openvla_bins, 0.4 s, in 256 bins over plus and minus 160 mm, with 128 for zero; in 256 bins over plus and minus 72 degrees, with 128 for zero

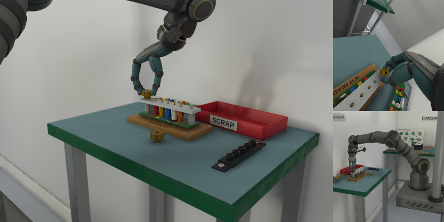R -43 -48 659, -1 96 27, -89 -13 44, 18, tips 13 24 104, 21 54 105, 5 55 105. Base. Camera 206, 0 -96 -27

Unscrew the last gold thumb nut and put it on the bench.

128 128 128 127 184 143 72 128 117 131 129 135 130 128 135 130 128 128 128
